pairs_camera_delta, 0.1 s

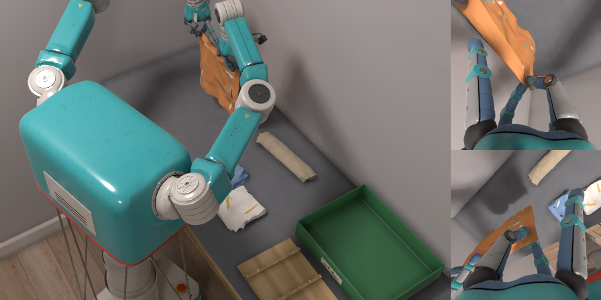R 31 -259 1744, 9 57 81, -74 59 -33, 0, tips 0 -3 124, 83 0 119, 0 9 127, -76 0 122. L -78 -385 1848, 11 59 80, -73 60 -33, 0, tips 0 7 121, 83 0 119, 0 -5 119, -75 0 122. Base. Camera 1484, 2 -65 -76

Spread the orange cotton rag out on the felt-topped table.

R: position x=+1 y=-1 z=-1 rotation rx=-0.5 ry=+0.0 rz=-0.5 thumb thumb_x=+0 thumb_y=+21 thumb_z=-14 index index_x=+3 index_y=+0 index_z=-2 middle middle_x=+0 middle_y=-33 middle_z=-23 ring ring_x=+0 ring_y=+0 ring_z=+0 | L: position x=+1 y=+1 z=+0 rotation rx=-0.1 ry=+0.6 rz=+0.8 thumb thumb_x=+0 thumb_y=-11 thumb_z=-7 index index_x=+2 index_y=+0 index_z=-2 middle middle_x=+0 middle_y=+15 middle_z=-10 ring ring_x=-1 ring_y=+0 ring_z=+0 | base forward=+0 left=+0 turn_left=+0.0
